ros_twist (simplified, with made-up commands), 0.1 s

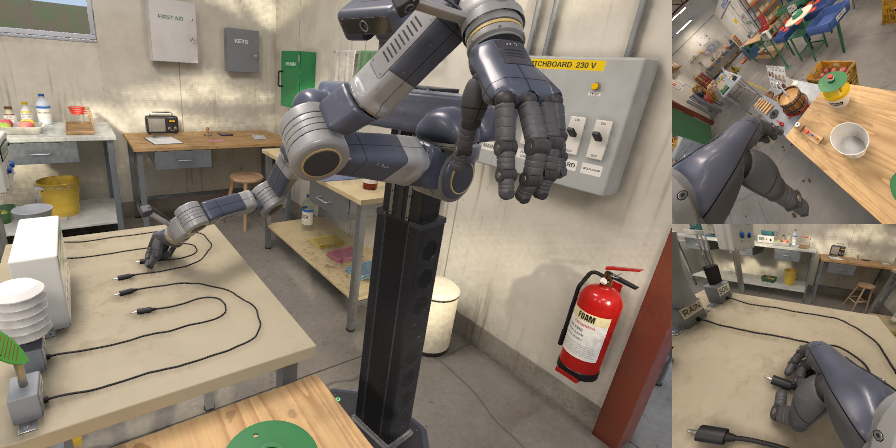R 465 -451 -3, 50 -13 -86, -27 -96 -1, 12, tips 18 28 107, 18 67 107, 6 44 75, -10 40 66, -21 39 59. L 358 449 459, 4 1 -100, -52 -85 -3, 96, tips 15 12 123, 21 -106 124, 4 -106 125, -13 -107 122, -28 -104 102. Base. Camera 760 668 555, -62 -69 -36, -76 65 7

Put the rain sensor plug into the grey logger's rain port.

right_twist: {linear: {x: 0.000, y: 0.000, z: 0.000}, angular: {x: 0.00, y: 0.00, z: 0.00}}
right_gripper: {position: 0.006}
right_thumb: {thumb_x: 0.000, thumb_y: 0.030, thumb_z: 0.005}
right_index: {index_x: 0.000, index_y: -0.025, index_z: 0.005}
right_middle: {middle_x: 0.000, middle_y: 0.000, middle_z: 0.000}
right_ring: {ring_x: 0.000, ring_y: 0.000, ring_z: 0.000}
right_little: {little_x: 0.000, little_y: 0.000, little_z: 0.000}
left_twist: {linear: {x: 0.000, y: 0.000, z: 0.000}, angular: {x: 0.00, y: 0.00, z: 0.00}}
left_gripper: {position: 0.096}
left_thumb: {thumb_x: 0.000, thumb_y: 0.000, thumb_z: 0.000}
left_index: {index_x: 0.000, index_y: 0.000, index_z: 0.000}
left_middle: {middle_x: 0.000, middle_y: 0.000, middle_z: 0.000}
left_ring: {ring_x: 0.000, ring_y: 0.000, ring_z: 0.000}
left_little: {little_x: 0.000, little_y: 0.000, little_z: 0.000}
cmd_vel: {linear: {x: 0.000, y: 0.000}, angular: {z: 0.00}}
